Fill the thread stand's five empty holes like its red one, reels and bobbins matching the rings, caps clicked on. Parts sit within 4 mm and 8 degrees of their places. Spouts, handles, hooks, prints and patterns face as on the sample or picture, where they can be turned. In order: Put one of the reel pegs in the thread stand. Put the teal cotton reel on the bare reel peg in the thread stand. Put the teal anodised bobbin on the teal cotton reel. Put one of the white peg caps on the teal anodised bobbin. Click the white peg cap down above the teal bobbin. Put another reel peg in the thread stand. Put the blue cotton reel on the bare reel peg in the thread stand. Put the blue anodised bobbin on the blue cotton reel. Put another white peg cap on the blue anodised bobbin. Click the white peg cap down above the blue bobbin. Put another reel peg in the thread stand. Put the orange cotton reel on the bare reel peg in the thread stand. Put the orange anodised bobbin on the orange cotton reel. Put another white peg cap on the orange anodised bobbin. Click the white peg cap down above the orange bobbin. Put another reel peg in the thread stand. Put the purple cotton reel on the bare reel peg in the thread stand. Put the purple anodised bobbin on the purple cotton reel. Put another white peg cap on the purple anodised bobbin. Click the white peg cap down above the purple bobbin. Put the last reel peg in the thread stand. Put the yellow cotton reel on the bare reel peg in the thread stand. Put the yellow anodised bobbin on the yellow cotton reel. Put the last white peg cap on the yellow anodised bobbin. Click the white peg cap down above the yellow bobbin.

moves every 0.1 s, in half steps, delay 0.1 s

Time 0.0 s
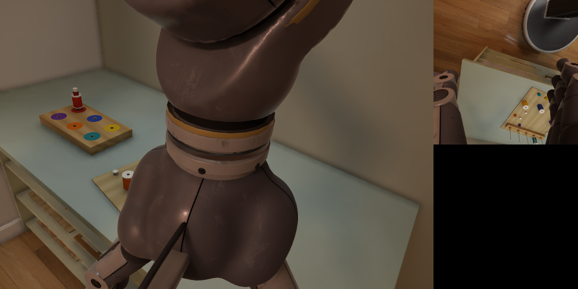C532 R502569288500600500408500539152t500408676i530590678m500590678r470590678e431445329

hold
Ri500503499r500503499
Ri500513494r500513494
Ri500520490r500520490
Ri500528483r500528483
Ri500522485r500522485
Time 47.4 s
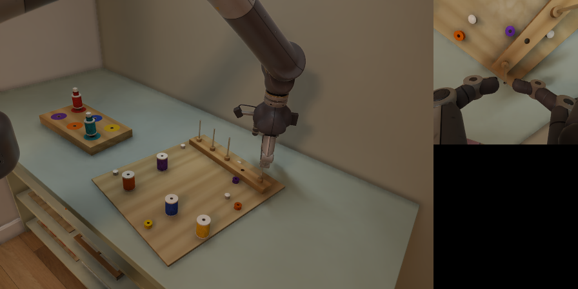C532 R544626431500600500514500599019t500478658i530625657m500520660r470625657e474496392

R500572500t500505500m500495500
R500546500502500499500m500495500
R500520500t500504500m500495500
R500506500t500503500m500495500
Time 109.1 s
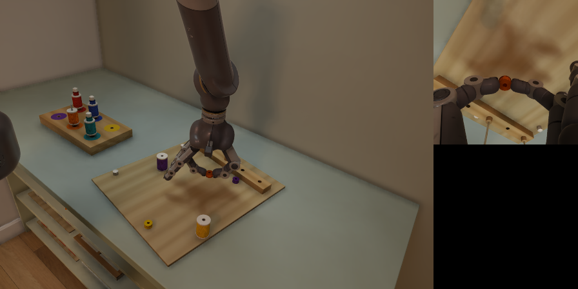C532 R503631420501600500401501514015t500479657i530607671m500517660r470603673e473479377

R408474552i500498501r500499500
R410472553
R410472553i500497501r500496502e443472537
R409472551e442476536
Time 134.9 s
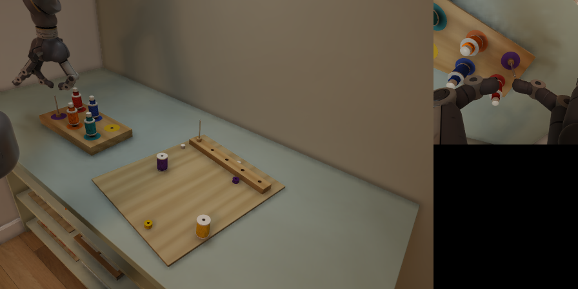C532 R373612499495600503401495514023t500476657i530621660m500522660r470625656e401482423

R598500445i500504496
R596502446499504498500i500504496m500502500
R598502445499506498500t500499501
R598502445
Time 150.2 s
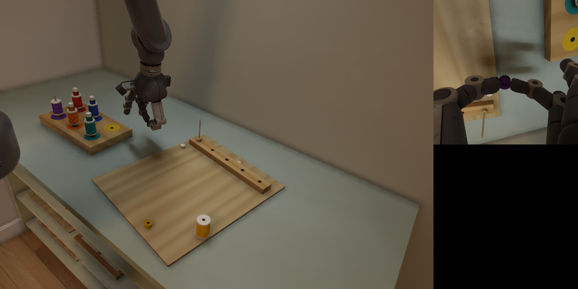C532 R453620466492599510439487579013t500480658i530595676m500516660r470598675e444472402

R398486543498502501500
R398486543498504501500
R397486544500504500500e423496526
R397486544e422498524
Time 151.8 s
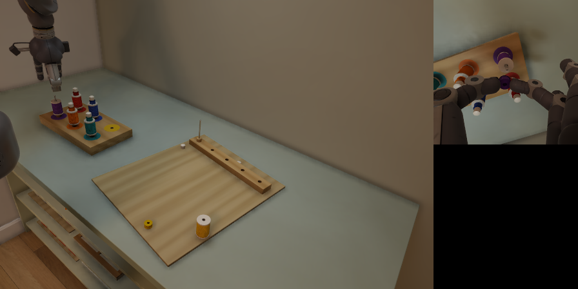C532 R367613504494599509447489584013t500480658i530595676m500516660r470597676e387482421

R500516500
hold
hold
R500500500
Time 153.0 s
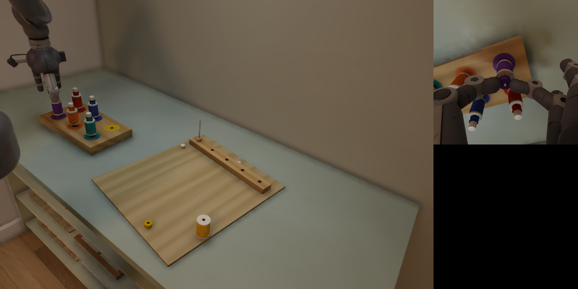C532 R365623503501600505447496585013t500479658i530595676m500516660r470596676e380491425

Rt500496500m500504500
Rt500494500i500512494m500507500r500511494
Rt500496500i500517491r500519488
R500500500i500520488r500520487
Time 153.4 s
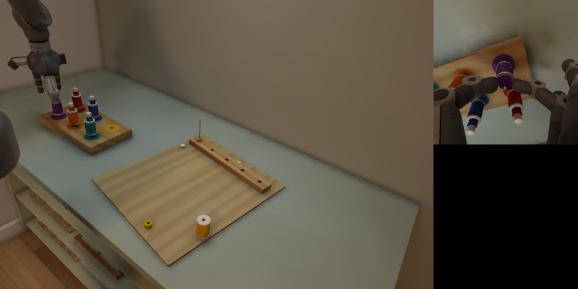C532 R365624503501600505447496585024t500475658i530604672m500522660r470606671e380492425

R500498500i500516489r500514490
R502482499i500513490r500510492
R504460498t500501500i500509493m500499500r500507494
R514436497t500501500
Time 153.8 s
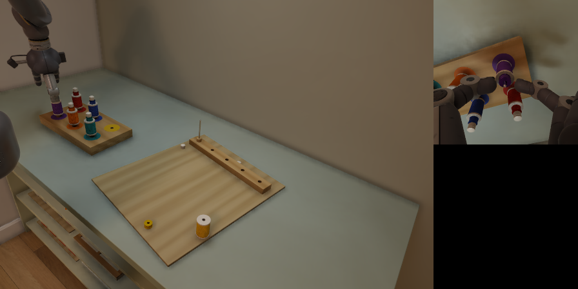C532 R365622503501600506447496585026t500474658i530621661m500524660r470621660e381491425

R530424493i500502498
R559436487i500501499
R583460481
R598486479i500503497
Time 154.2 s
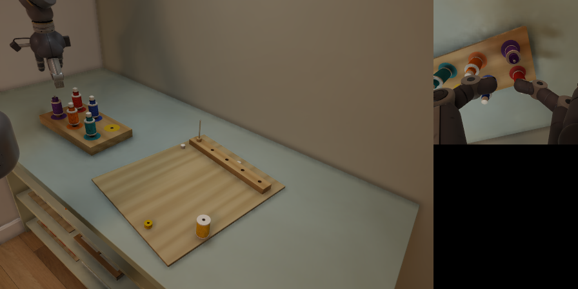C532 R375608501501600506447495584025t500475658i530622659m500523660r470624657e385480420

R601504477496500500500
R603514476
R601520477
R600522476
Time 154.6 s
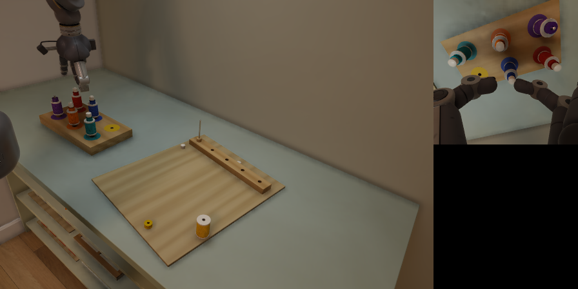C532 R397609496500600504447496584024t500475658i530622659m500523660r470624657e397475418

R600520476498500501500
R601520477
R601520477497500499500
R600522476e546512500
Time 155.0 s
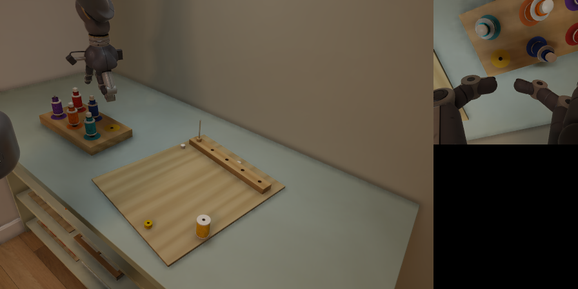C532 R419613491500600503446497584024t500475658i530622659m500523660r470624657e410475418

R600520478497502499500
R600520478
R601520477
R600520476498500501500
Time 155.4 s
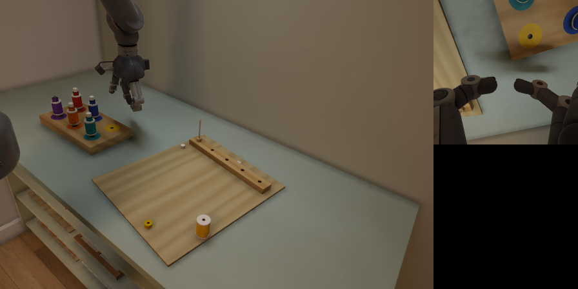C532 R441618486500600502447499585024t500475658i530622659m500523660r470624657e421478417

R601520477
R601522477
R601524477499500498500
R597532477
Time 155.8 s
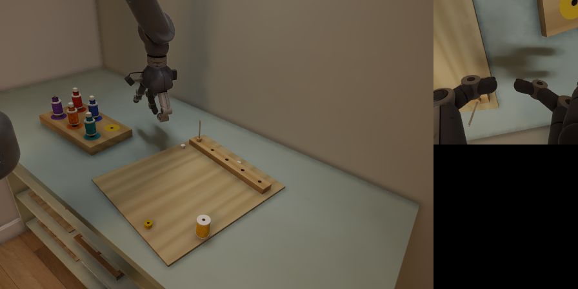C532 R464623480499600501447499585024t500475658i530622659m500523660r470624657e435483416

R589542479
R567554485500500500500
R544558490
R522548495
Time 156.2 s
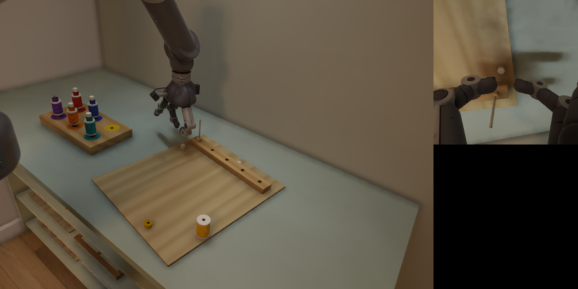C532 R481633476499600500447500585024t500475658i530622659m500523660r470624657e446492415

R506532499
R500516500i500504496
hold
hold
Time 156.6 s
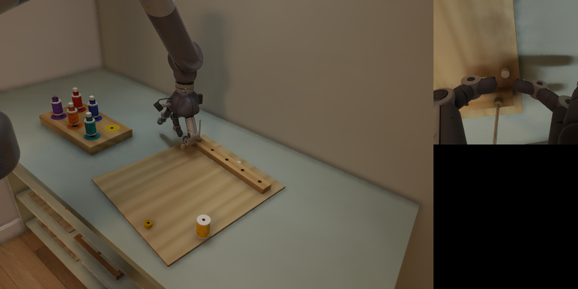C532 R483639476500600500447500585024t500475658i530622659m500523660r470624657e449499416

hold
R500520500
R500540500t500504500i500503498m500496500
R500546500t500505500m500495500
R500534500499500498500m500495500
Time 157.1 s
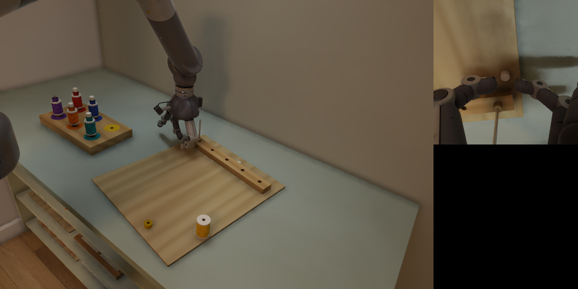C532 R483643476500600500447500585023t500475658i530623659m500522660r470624657e450502417

R499518498t500504500m500495500
Rt500503500m500495500
Rt500500499m500498500
Rt500501498i500498502m500495497r500498501
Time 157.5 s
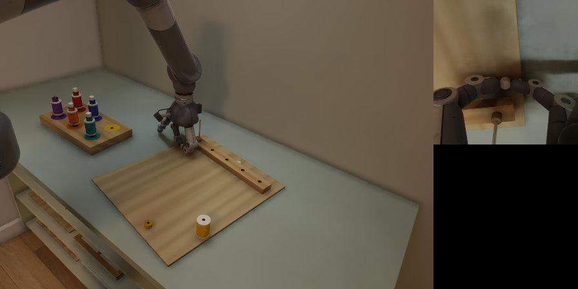C532 R483648476500600500447501585013t500480658i530625657m500516661r470624657e450506418

Rt500505496i500493506m500490493r500493506
Rt500508495i500493506m500486491r500492506
R500498500i500492506m500488493r500492506
R500480500t500509496i500492506m500487494r500492506
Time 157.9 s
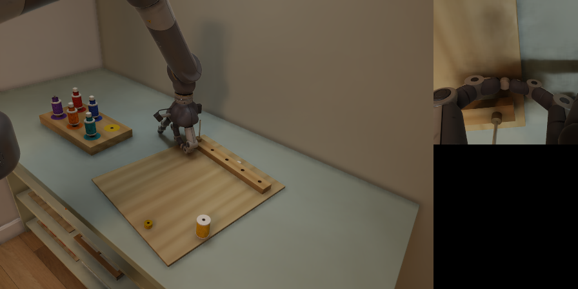C532 R483648476500600500447501585011t500480657i530620661m500514658r470619662e450506418

R498458501i500492506r500492505
R488430504t500508497i500492505r500492505
R476410506i500492505r500492505
R460406510i500492505r500492505
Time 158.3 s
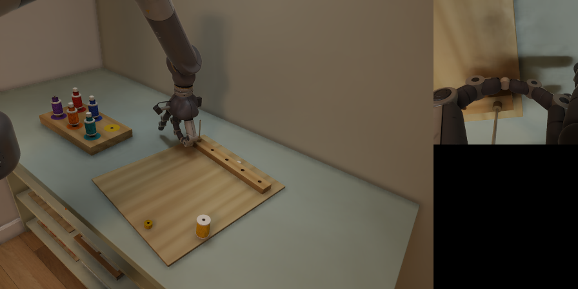C532 R482640476500600500447500585010t500481657i530610668m500514659r470609668e448499417

R443412512i500492505r500492505
R427424516i500492504r500491504e445440495
R416436520e440450498
R408452522e444462501
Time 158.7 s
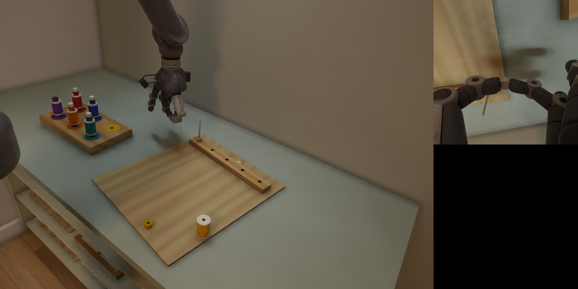C532 R470620479501600500447500585010t500481657i530600674m500514659r470599674e439483414

R401462524i500496501r500498501e445470503
R400472524e444478505
R397480524e445486507
R395486525501500502500e445490507
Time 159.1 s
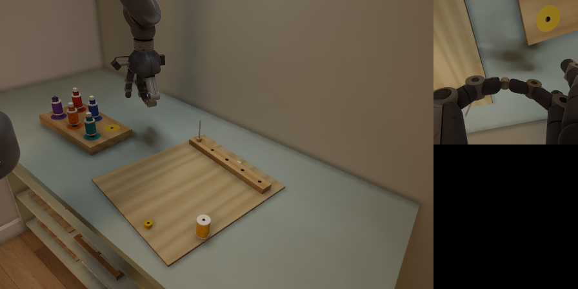C532 R449611484501600500447501585010t500481657i530595676m500514659r470595676e426476415

R395490525
R395492525
R397494524
R395494525
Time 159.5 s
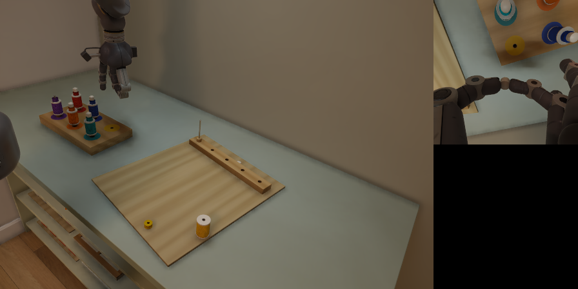C532 R425609490500600500447500585010t500481657i530594676m500514659r470594676e413474416

R395494525
R395494525
R397496524
R397494524
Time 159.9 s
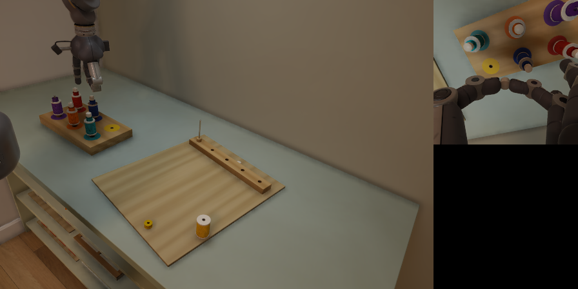C532 R402608495500600500447500585010t500481657i530594676m500514659r470594676e402476419

R395496525501498502500
R397504524
R402516521
R419534519
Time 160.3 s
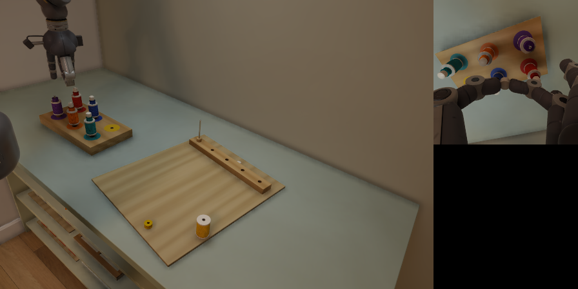C532 R379607501500600500446500584010t500481657i530594676m500514659r470594676e390480421

R444550514
R472546508
R492532502
R500514500
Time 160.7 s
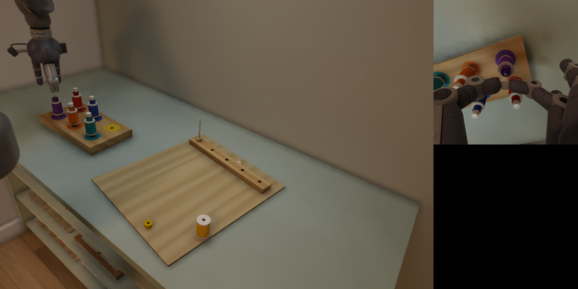C532 R366616504500600500446500584010t500481657i530594676m500514659r470594676e383490425

hold
R500500500
hold
R502502499
R502510499
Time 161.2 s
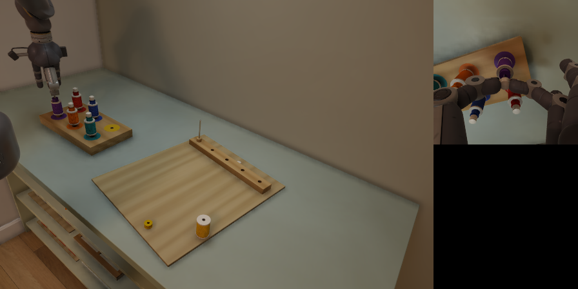C532 R366618504500600500446499584010t500481657i530594676m500514659r470594676e383491425

R502518499499500498500t500506497m500490495
R502520499t500502499m500496498
R502516499t500499500m500501500
R502508499t500498500m500502500
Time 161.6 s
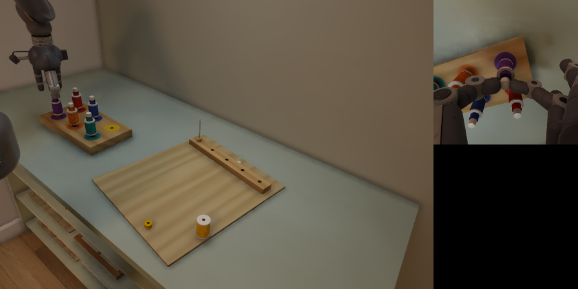C532 R366622504500600500446500584010t500481657i530594676m500515659r470594676e383493426

Rt500497500m500503500
Rt500496500m500504500
Rt500496500i500504498m500505500r500504498
R500500500t500498500i500511495m500503500r500511494
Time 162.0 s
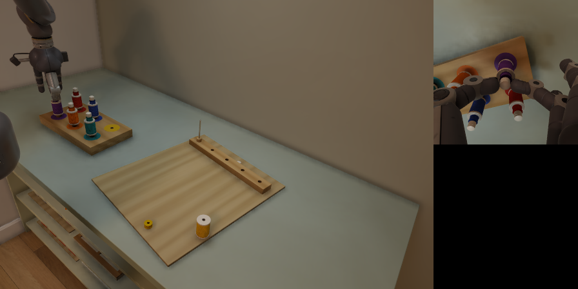C532 R366623504500600500446500584017t500478657i530594676m500518659r470594676e383494427

R500498500i500519490m500502500r500520489
R500488500t500500501i500517490r500520488
R500476500t500505501i500520486m500496501r500520486
R498476501
